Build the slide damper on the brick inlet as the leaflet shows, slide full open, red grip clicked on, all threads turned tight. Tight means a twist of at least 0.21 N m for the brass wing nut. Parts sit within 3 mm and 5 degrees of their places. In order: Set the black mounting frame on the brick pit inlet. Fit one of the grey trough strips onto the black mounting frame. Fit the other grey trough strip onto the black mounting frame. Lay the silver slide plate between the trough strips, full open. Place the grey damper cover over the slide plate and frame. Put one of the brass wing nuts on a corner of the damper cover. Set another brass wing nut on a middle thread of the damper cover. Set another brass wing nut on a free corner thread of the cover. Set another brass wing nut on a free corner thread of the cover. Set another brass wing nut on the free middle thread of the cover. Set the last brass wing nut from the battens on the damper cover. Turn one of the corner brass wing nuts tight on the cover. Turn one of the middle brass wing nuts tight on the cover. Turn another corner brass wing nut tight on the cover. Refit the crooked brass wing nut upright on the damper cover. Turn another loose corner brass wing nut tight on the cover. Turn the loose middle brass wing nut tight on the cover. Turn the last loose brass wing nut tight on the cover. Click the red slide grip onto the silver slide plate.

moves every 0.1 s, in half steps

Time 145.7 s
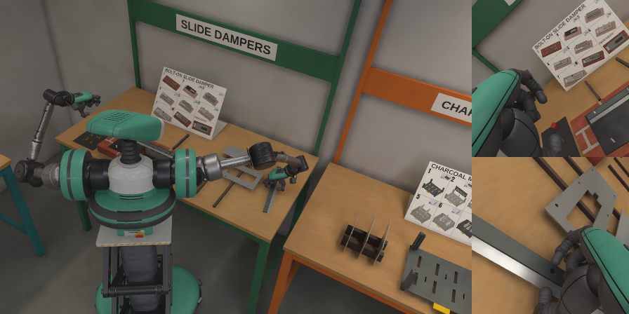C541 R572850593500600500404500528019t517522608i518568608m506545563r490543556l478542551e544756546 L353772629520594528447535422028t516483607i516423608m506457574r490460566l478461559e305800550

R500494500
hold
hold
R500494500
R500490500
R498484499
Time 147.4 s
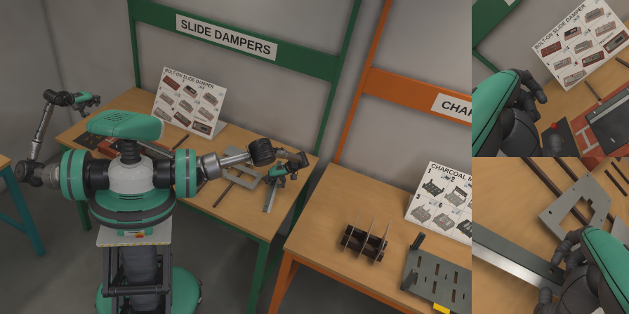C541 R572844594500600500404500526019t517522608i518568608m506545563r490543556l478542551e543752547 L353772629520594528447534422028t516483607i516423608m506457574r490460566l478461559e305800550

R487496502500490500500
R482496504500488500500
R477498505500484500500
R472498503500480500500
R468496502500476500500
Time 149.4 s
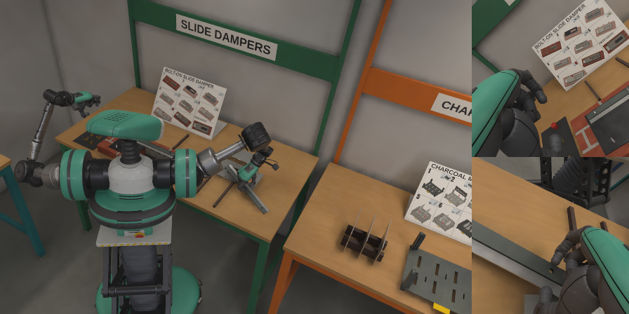C541 R537844586500600500423500437019t517523607i517569609m506545563r490543556l478542551e536737551 L353772629519594528447534422028t516483607i516423608m506457574r490460566l478461559e305800550

R469496472500472500500
R472496471499472502500
R474496472499472502500
R478496473500474500500
R479496474500476500500
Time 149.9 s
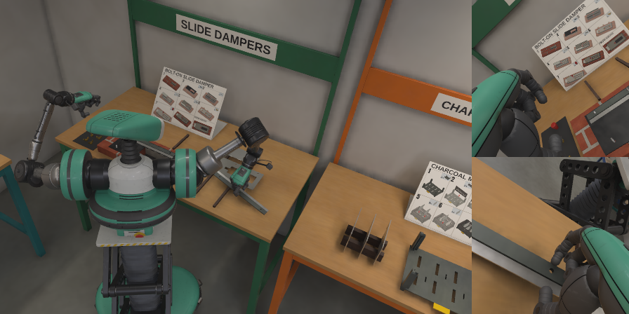C541 R530844578500600500441500419019t517523607i517569609m506545563r490543556l478542551e533732552 L353772629519594528447534422028t516483607i516423608m506457574r490460566l478461559e305800550

R484496478500480500500
R488498481500482500500
R491498484500486500500
R492498487499490502500
R494504492
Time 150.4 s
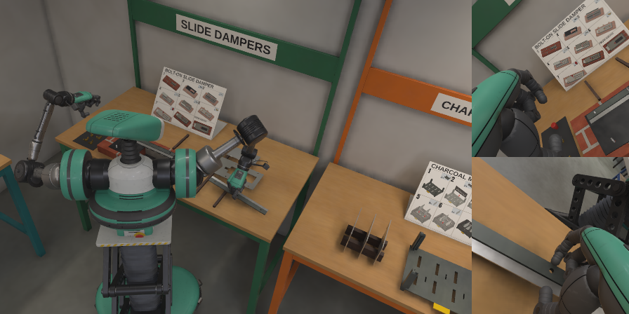C541 R527844574500600500452500412019t517523607i517569609m506545563r490543556l478542551e531729551 L353772629520594528447534422028t516483607i516423608m506457574r490460566l478461559e305800550

R495510496500498500500t499505497i502490495
R498514499
R497512501
R497510501
R498508499
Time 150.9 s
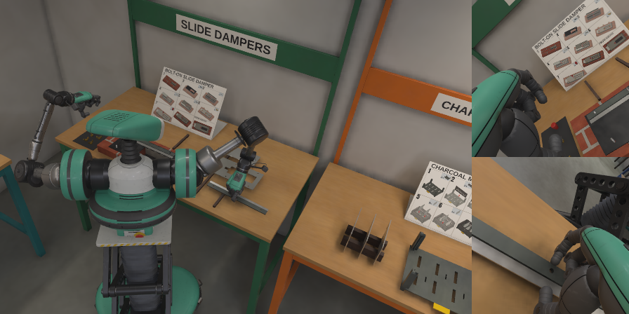C541 R526848574500600500453500412019t517523607i518569609m506545563r490543556l478542551e532731553 L353772629520594528447534422028t516483607i516423608m506457574r490460566l478461559e305800550

hold
hold
R500498500
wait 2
R500500500
R500502500
hold
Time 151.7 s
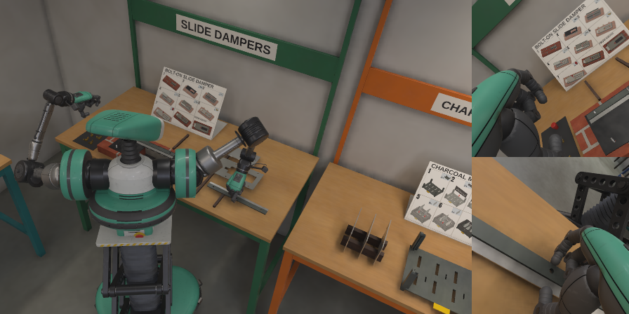C541 R526849574500600500453500412019t517522607i518568608m506545563r490543556l478542551e533732553 L353772629520594528447535422028t516483607i516423608m506457574r490460566l478461559e305800550

hold
R500498500
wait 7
Rt499506497i501491496
Rt499503498i500496498
Rt500499500i500500501
Ri500501500
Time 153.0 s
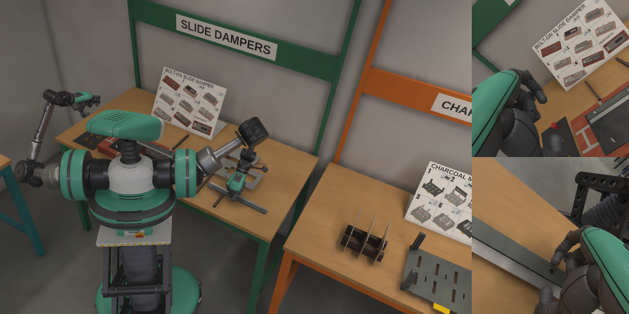C541 R526849574500600500453500412019t517522607i518568609m506545563r490543556l478542551e533732553 L353772629520594528447535422028t516483607i516423608m506457574r490460566l478461559e305800550

Rt500497500i500502500
Rt500497500i500503500
Rt499494500i499508500m500499504r500499504l500499503
Rt500497499i499507499m500498507
Rt500499499m500498507r500498507l501498506
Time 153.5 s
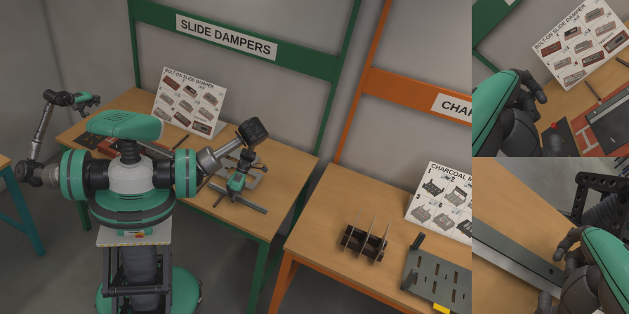C541 R526849574500600500453500412028t516517607i517576608m506543568r490542559l478541553e533732553 L353772629520594528447534422028t516483607i516423608m506457574r490460566l478461559e305800550

Rm500500506l500499503
Rm500501504r500501503l500500503
Rm500501503r500500502l500500502
Rr500500502
Rm500500501r500499502
Rl501500501
R500500500
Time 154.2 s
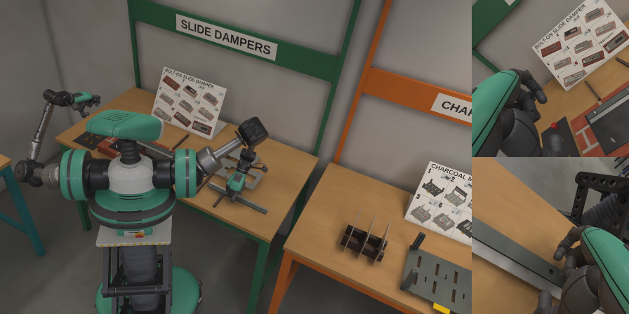C541 R526849574500600500453500412028t517517606i517577607m506544574r490541566l479540558e533732553 L353772629520594528447535422028t516483607i516423608m506457574r490460566l478461559e305800550

R500502500
R501506498502500501500l500499501
R503508499506500502500
R504508499509500503500
R504508499509500503500
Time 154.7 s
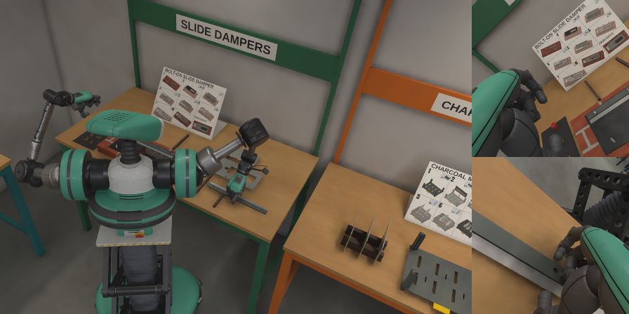C541 R527851574498600505453504412028t517517606i517577607m506544574r490540566l479539560e533733552 L353772629520594528447535422028t516483607i516423608m506457574r490460566l478461559e305800550

R503506499506500502500
R500502500504500501500
hold
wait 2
Rt500505500i500495500
hold
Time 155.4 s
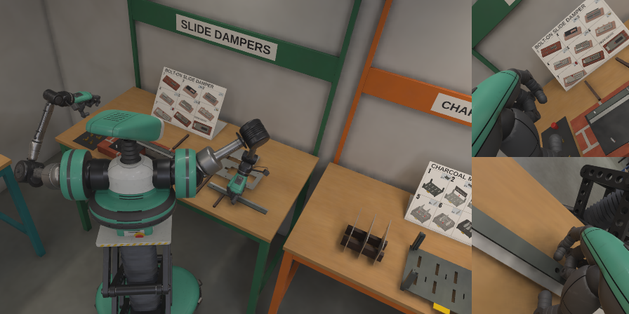C541 R527851574497600507453505412028t517517606i517577607m506544574r490540566l479539560e534733551 L353772629520594528447535422028t516483607i516423608m506457574r490460566l478461559e305800550

Ri500495500
Rt500502500i500495500
Rt500497500i501495500
Rt500497500i500499500
Rt500501499i500498499m500500499l500500499
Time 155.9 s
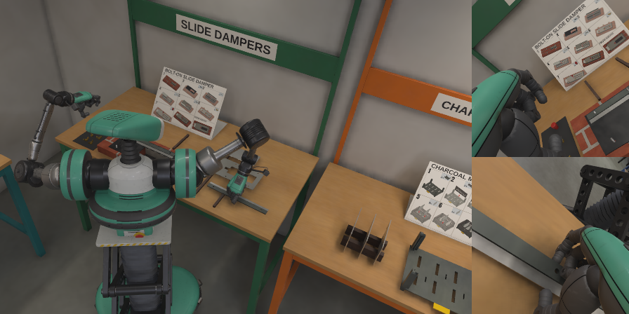C541 R527851574497600507453505412022t516519607i517569608m506544574r490540566l479539560e534733551 L353772629520594528447535422028t516483607i516423608m506457574r490460566l478461559e305800550

Rt500506499i501496498m500500497r500500497l501500497
Rt500508498i501493497
Rm500500497r500500497l501501497
Rt501507499i501492498m500500497r500500497l501500497
Rt501507499m500500497l500500498
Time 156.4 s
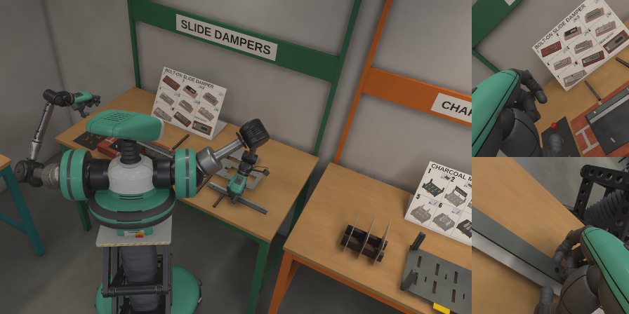C541 R527851574498600507453505412018t517523606i517569607m506544569r490540561l479539555e534733551 L353772629520594528447535422028t516483607i516423608m506457574r490460566l478461559e305800550

Rm500500497r500500497l500500498
Ri501491497m500500497r500500497l500500498
hold
Rm500500497r500501498l500501498
R500500500
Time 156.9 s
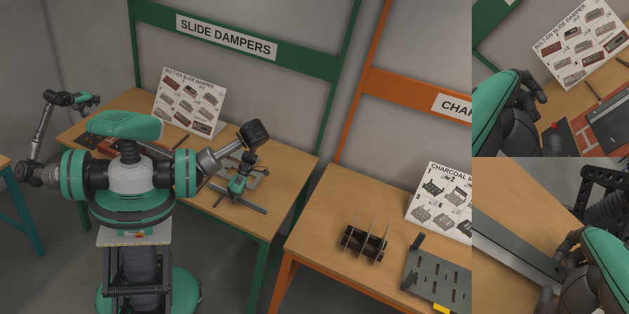C541 R527851574498600507453505412018t517524606i517569608m506544565r491541558l479540552e534732551 L353772629520594528447535422028t516483607i516423608m506457574r490460566l478461559e305800550

R500498500
R500496500m500501498r499501499l500501499
R500496500
R502494501
R502492501r500501499l500501500
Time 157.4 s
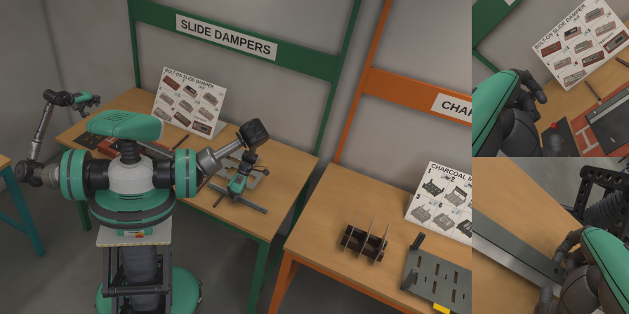C541 R527850574497600507453505412018t517524607i517568608m506545563r490542557l478541551e534732550 L353772629520594528447534422028t516483607i516423608m506457574r490460566l478461559e305800550

R500488500
R498486499
R500484500t500504497i501494497
R500486500t499502498i500497498m500500502r500500501l501499501
R500486500i501497498m500499503r500499502l501499502
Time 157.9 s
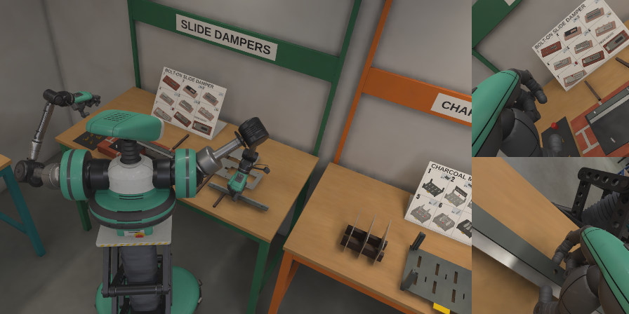C541 R527847574497600507452505412018t517524607i517568608m506545564r490542557l478541552e533730549 L353772629520594528447534422028t516483607i516423608m506457574r490460566l478461559e305800550

R498488499
Rm500500503r500499502l500499502
Rr500500502l500499502
Rm500500502
hold
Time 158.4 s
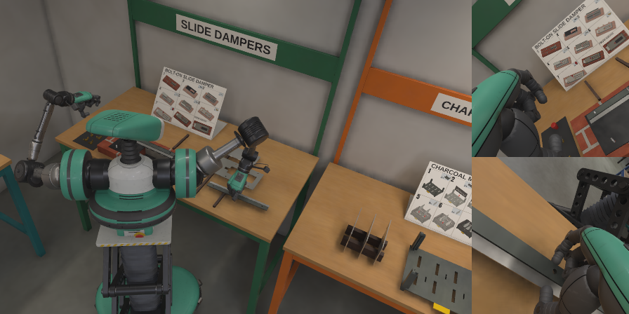C541 R527846574497600507452505412018t517524607i518568608m506544567r490541560l478540554e532729549 L353772629520594528447534422028t516483607i516423608m506457574r490460566l478461559e305800550

R500496500
hold
hold
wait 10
R500492500
R500484500
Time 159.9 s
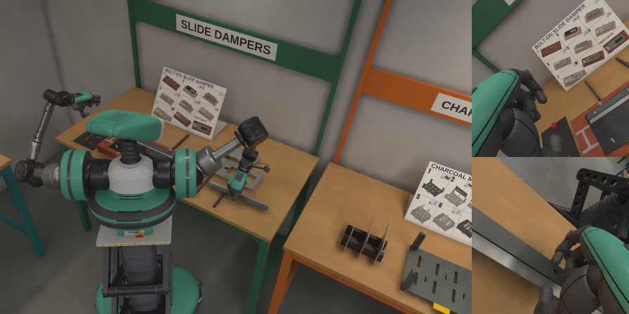C541 R527846574497600507452505412017t517524607i518568608m506544568r490542560l478540555e532729549 L353772629520594528447534422028t516483607i516423608m506457574r490460566l478461559e305800550

R500472500
R499462497
R498456499
R497452501
R492454506e490480475
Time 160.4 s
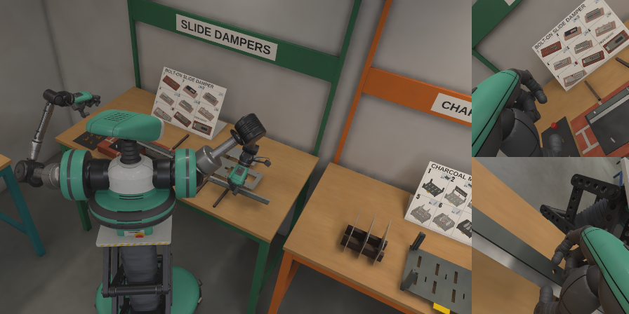C541 R527836574498600507452505412017t517524607i518568608m506544568r490542560l478540555e529723545 L353772629520594528447534422028t516483607i516423608m506457574r490460566l478461559e305800550

R483458511500502500500e499490472
R469468521500504500500e501498485
R456478529500506500500e508508494
R444490534500508500500e517520500
R440494539503510499500e513520511
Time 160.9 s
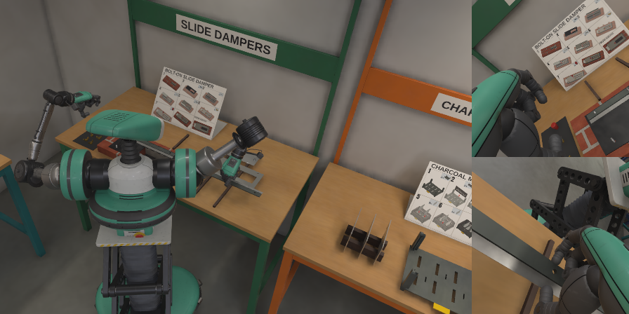C541 R516830581498600508448506415017t517524607i518568608m506544568r490542560l478540555e530723541 L353772629520594528447534422028t516483607i516423608m506457574r490460566l478461559e305800550

R439496540503510499500
R439496540502508501500
R438498540500508500500
R438498540500510500500
R438496540502510501500
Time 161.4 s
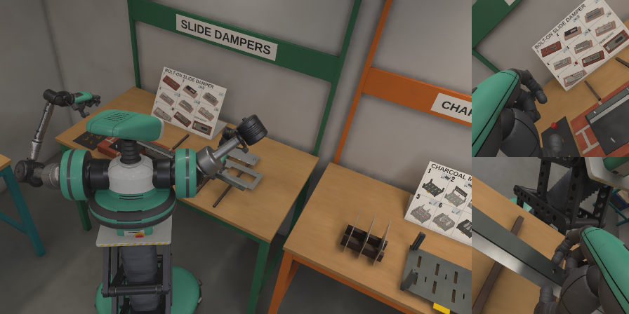C541 R501830591500600508442507419017t517524607i518568608m506544568r490542560l478540555e531727550 L353772629519594528447534422028t516483607i516423608m506457574r490460566l478461559e305800550

R439496540502510501500
R439496540502510501500
R439496540502510501500
R442496539503508499500
R445498536503508499500
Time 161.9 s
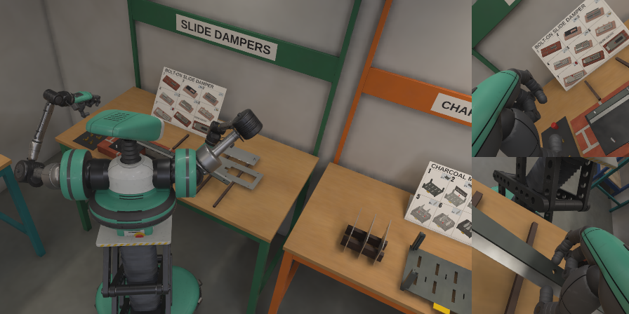C541 R484830603502600509435508424017t517524607i518568608m506544568r490542560l478540555e527729561 L353772629519594528447534422028t516483607i516423608m506457574r490460566l478461559e305800550

R453498530502508501500
R462496525
R475496517502504501500
R486496510e500506506
hold
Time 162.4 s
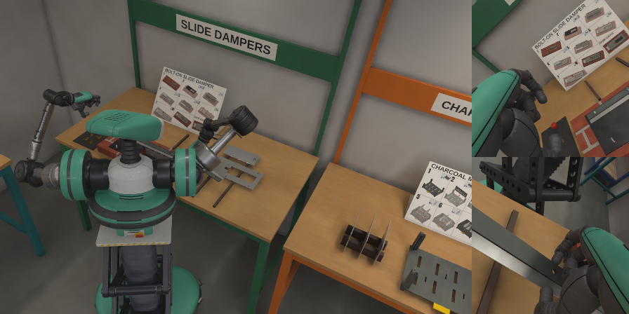C541 R476830608503600509432509427017t517524607i518568608m506544568r490542560l478540555e523730567 L353772629520594528447534422028t516483607i516423608m506457574r490460566l478461559e305800550

hold
hold
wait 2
L503500499
L504500499 B501501501
L509498499 B501503502
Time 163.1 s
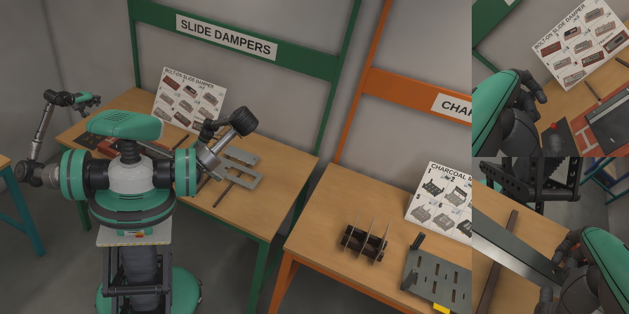C541 R476830608502600510432509427017t517524607i518568608m506544568r490542560l478540555e523730567 L354772629519594528447534422028t516483607i516423608m506457574r490460566l478461559e305800550

L511498499500502500500 B502504503
L513500498 B502505503
L518500498 B503506504
L522500499500502500500 B503507505
L523498500 B503508506
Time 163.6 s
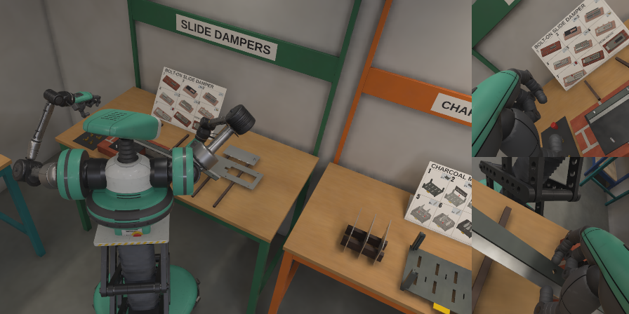C541 R472830609502600510433509426017t517524607i518568608m506544568r490542560l478540555e519730570 L353772629519594528447534422028t516483607i516423608m506457574r490460566l478461559e302800551

L528498499500502500500 B503508506
R498496499 L530500498500504500500 B504509506
L533498497 B505510507
L534500499501504498500 B505512508
L536500500 B506512509
